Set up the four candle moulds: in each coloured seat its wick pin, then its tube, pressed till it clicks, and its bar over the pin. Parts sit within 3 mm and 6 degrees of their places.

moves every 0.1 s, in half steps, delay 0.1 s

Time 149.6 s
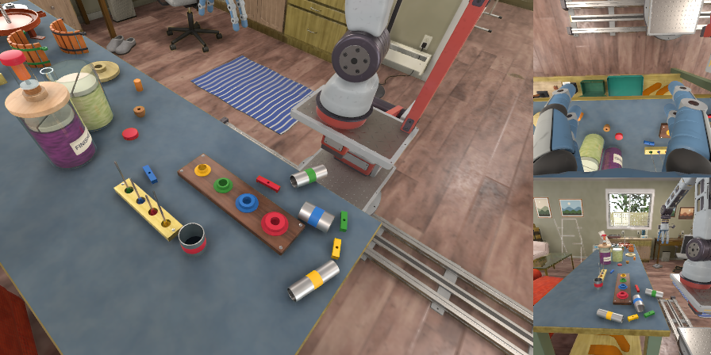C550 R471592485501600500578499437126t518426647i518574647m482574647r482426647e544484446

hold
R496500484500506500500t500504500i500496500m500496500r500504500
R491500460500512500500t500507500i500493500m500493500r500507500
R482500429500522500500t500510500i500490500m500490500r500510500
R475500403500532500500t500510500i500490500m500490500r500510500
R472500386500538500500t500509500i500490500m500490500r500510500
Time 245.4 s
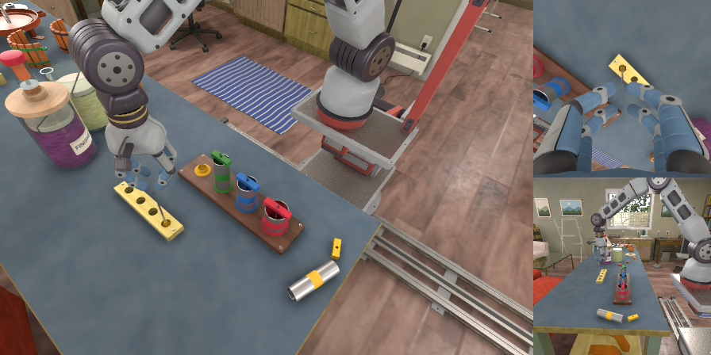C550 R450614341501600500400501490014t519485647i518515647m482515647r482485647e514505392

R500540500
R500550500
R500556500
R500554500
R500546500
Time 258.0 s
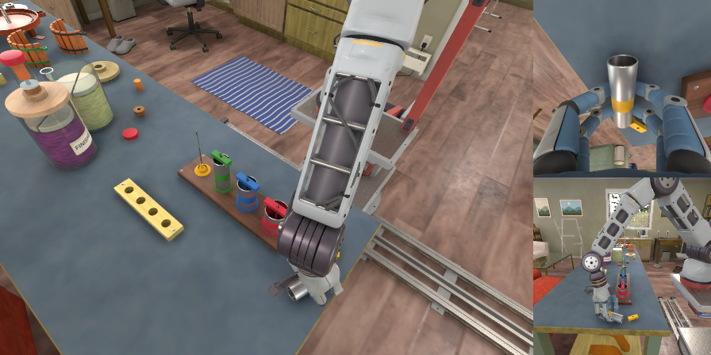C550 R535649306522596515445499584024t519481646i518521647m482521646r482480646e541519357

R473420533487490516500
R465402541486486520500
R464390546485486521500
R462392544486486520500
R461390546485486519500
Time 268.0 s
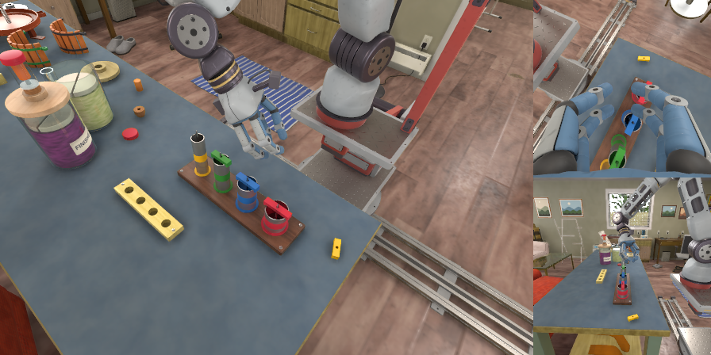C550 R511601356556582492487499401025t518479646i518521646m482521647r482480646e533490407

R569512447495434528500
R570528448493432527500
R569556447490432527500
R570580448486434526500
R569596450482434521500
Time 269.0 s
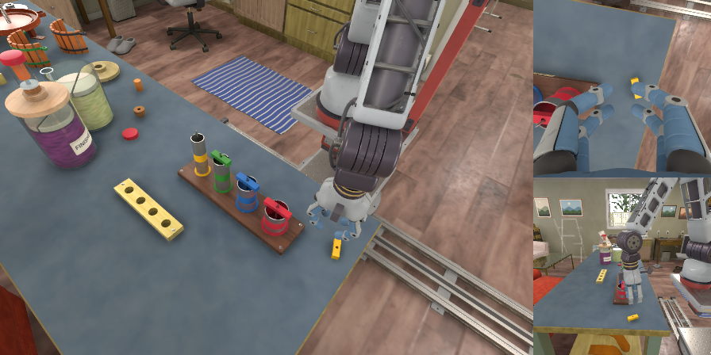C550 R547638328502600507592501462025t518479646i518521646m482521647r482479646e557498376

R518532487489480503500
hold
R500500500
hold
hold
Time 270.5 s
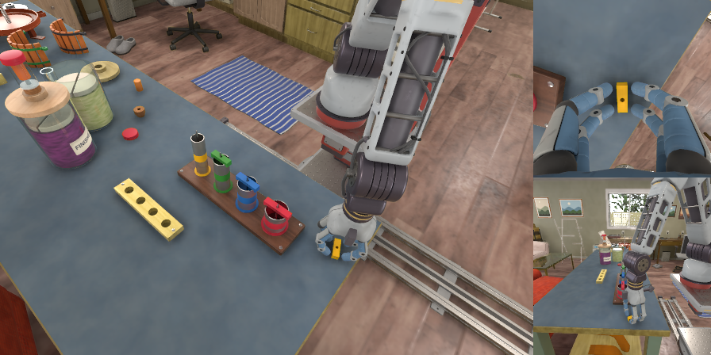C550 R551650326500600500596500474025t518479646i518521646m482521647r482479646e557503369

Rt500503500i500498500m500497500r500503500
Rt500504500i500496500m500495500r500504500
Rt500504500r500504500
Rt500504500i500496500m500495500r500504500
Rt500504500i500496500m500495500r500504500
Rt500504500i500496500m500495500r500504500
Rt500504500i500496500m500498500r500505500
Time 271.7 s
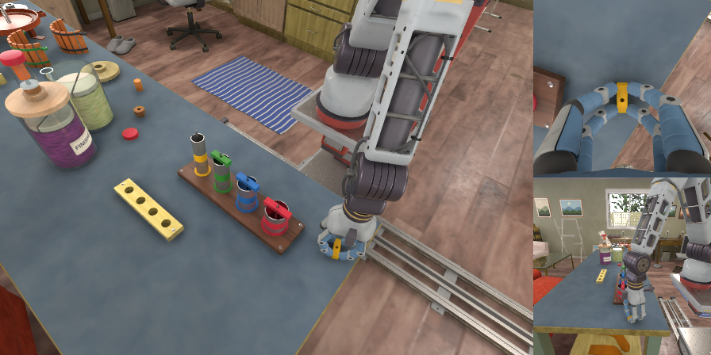C550 R551650326500600500596500474011t518487646i518514646m482513646r482486646e557503369

hold
hold
R500478500501500499500
R500452500
R501422499
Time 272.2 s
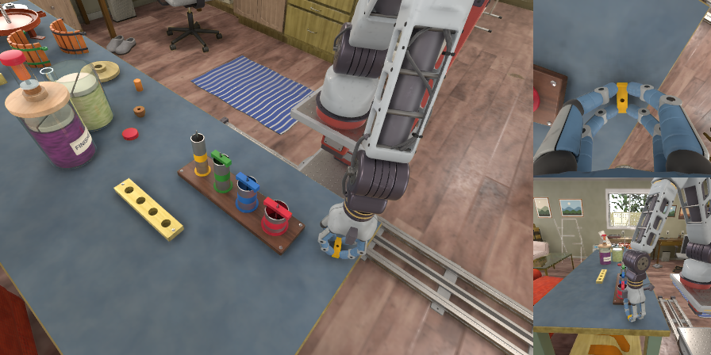C550 R551645326500600501596500474011t518487646i518514646m482513646r482486646e558501372

R500404500500502500500
R490392507500508500500
R473392516500516500500
R451394530500532500500
R430400543501546501500
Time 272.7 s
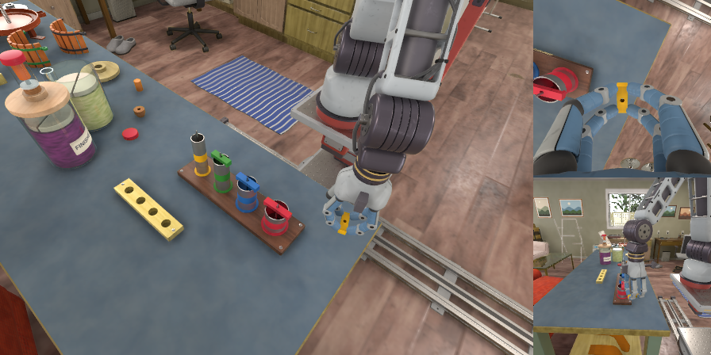C550 R547621328500600500594500465011t518487646i518514646m482513646r482486646e559491389

R412420556501560501500
R399444563501568501500
R392472568500570500500
R392492568501572501500
R390502566501572501500
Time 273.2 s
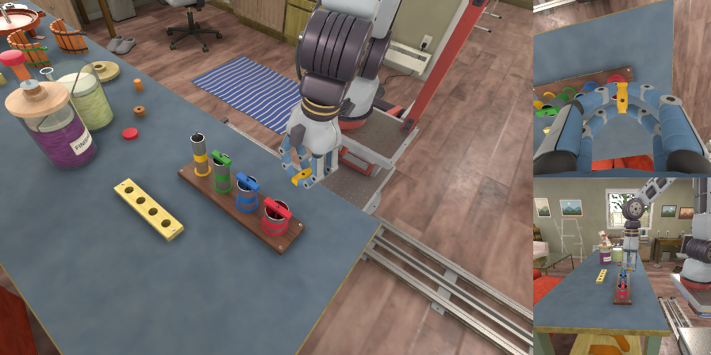C550 R519605346500600500554500416011t518487646i518514646m482513646r482486646e554484411

R392502565501572501500
R392502568501572501500
R392502568501570501500
R392502568501570501500
R392504565501572501500
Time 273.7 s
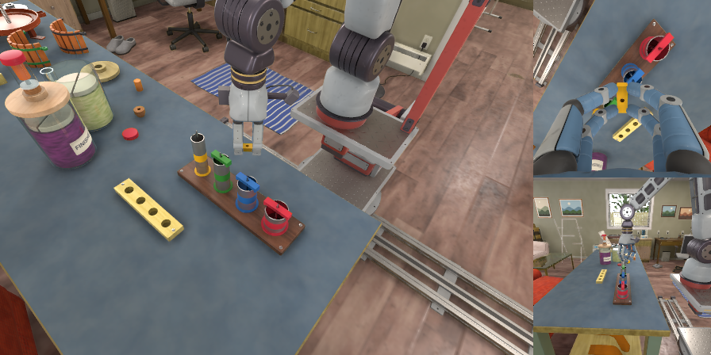C550 R491605363501600501491501400011t518487646i518514646m482513646r482486646e545485414

R393508566501572501500
R396514563501568501500
R414516553501556501500
R437514539501540501500
R466508520501522501500
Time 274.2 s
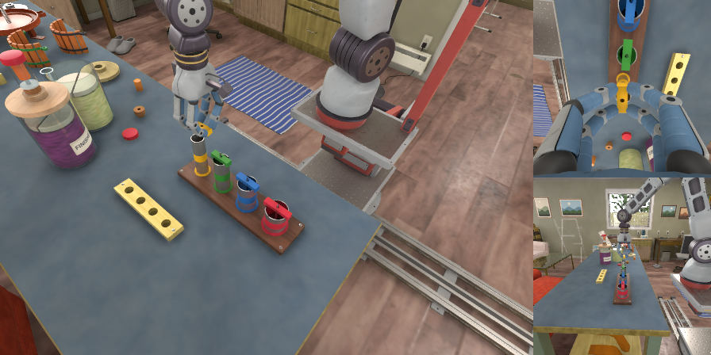C550 R469608377501600501443502418011t518487646i518514646m482513646r482486646e534488415

hold
hold
hold
R500502500
R500506500501500501500
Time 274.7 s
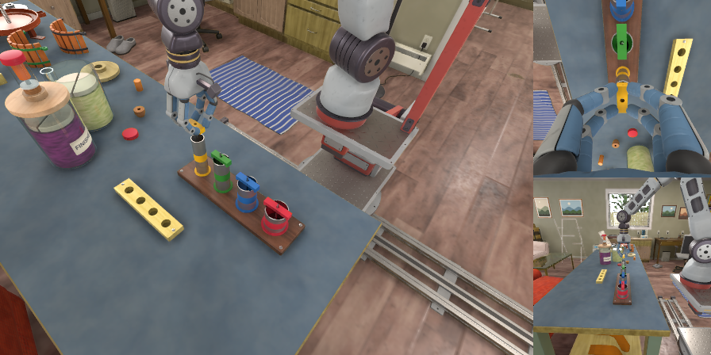C550 R466608379501600501438502422011t518487646i518514646m482513646r482486646e531489415

R501508499503500503500
R501510499
R501510501500498503500
R500510500
R500510500
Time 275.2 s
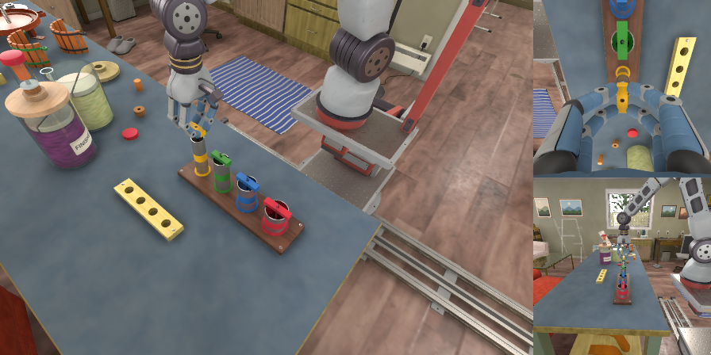C550 R466611379499600503438501421011t518487646i518514646m482513646r482486646e531489414

R500512500
R501510501
R500510500
R500510500
R500512500
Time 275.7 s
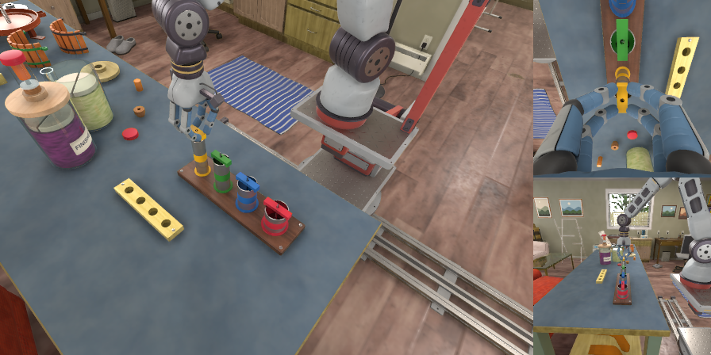C550 R466614379499600502438501421011t518487646i518514646m482513646r482486646e530489413

R500512500
R500510500
R500508500
R500506500
hold
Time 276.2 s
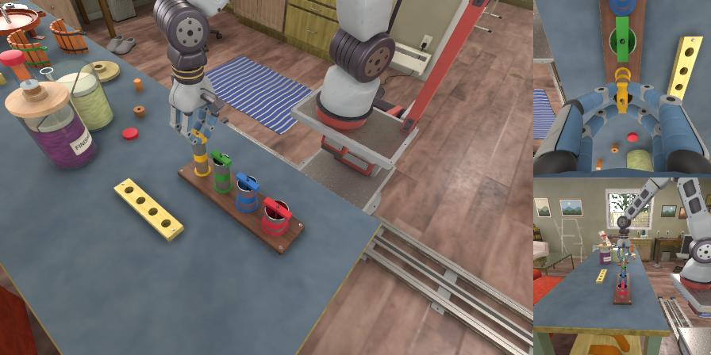C550 R466616379499600502438501421011t518487646i518514646m482513646r482486646e528490412

hold
Rt500506498i500492497m500491497r500509496
Rt500502499i500497499m500497499r500503499
Rt500499500i500501500m500501500r500499500
hold
Rt500499500i500501500m500501500r500499500
Rt500499500
Rt500497500i500503500m500503500r500497500
Rr500498500
Ri500502500r500498500
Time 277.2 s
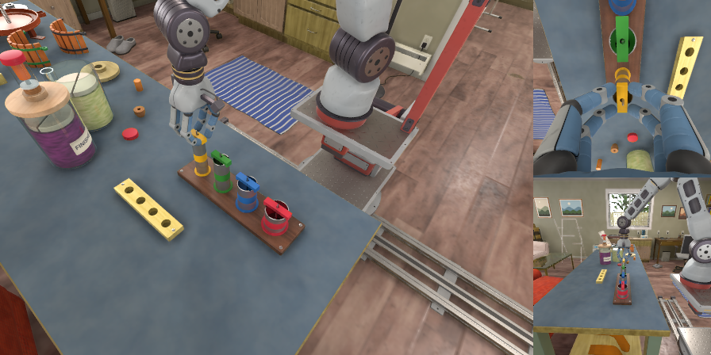C550 R466616379499600502438501421017t518484646i518517646m482516647r482483647e528490412

Rt500499500
Rt500499500m500501500r500499500
Rr500499500
Rt500499500
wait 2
R500492500
R500480500
R500460500
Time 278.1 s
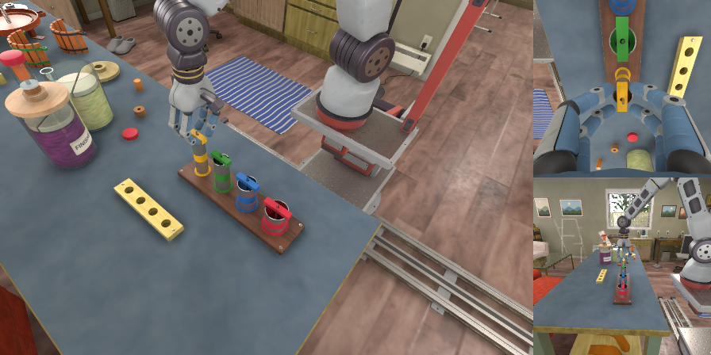C550 R466615379499600502438501421021t518481646i518518646m482519647r482481647e528490412

R500442500
R500426500
R500420500
R500424500
R500434500
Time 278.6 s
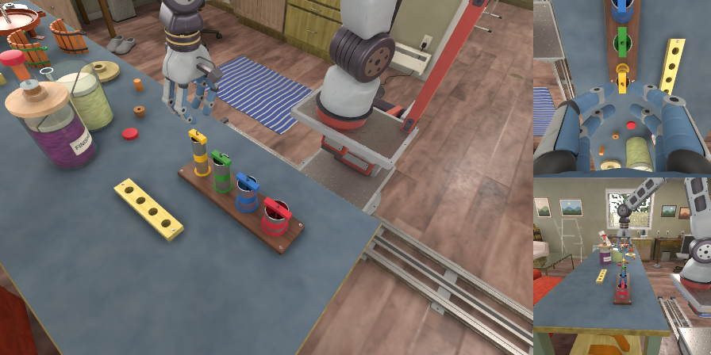C550 R466598379498600502438501421021t518481646i518518646m482519647r482481647e536486417

R500454500
R500472500
R499488499
hold
R500500500
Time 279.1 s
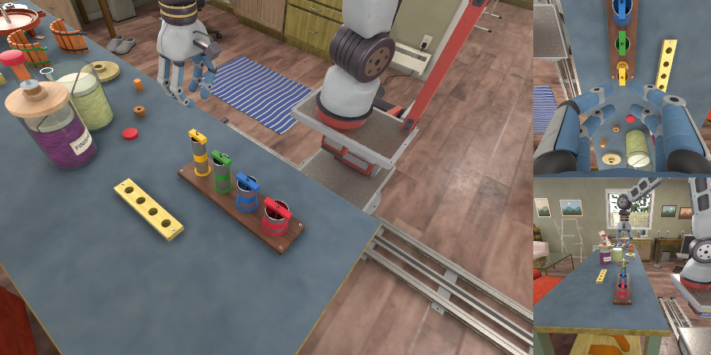C550 R466589379499600502438501421021t518481646i518518646m482519647r482481647e541485419

hold
hold
hold
hold
hold
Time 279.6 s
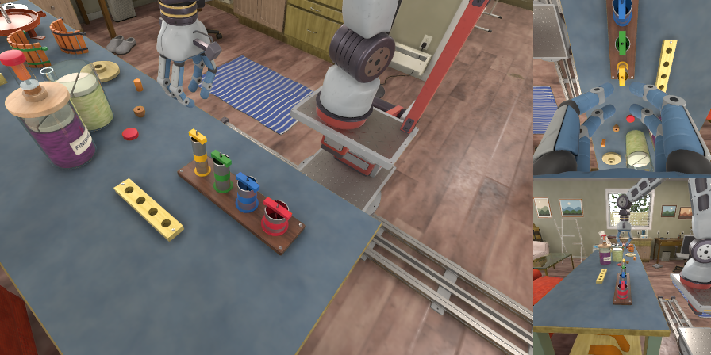C550 R466589379499600502438501421021t518481646i518518646m482519647r482481647e541485419

hold
hold
hold
hold
hold
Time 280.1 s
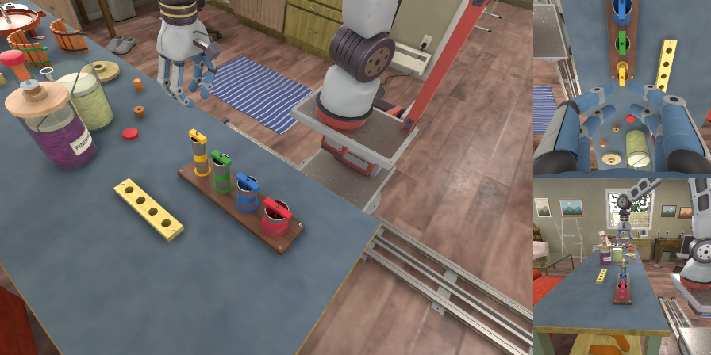C550 R466589379499600502438501421021t518481646i518518646m482519647r482481647e541485419

done
